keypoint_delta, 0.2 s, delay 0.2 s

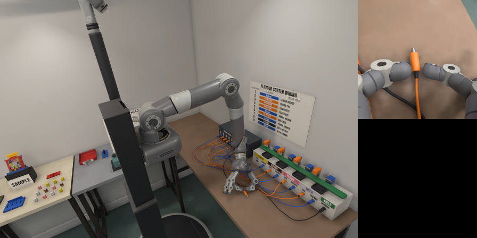R 248 866 735, -9 68 -73, -98 -18 -5, 13, tips 0 -20 158, 30 94 176, 0 16 160, -30 100 174. Base. Camera 882, -6 45 89, 99 14 0

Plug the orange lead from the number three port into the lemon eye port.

R490506500511497499524501496t500505500i500531481m500495500r500522486 B500500500
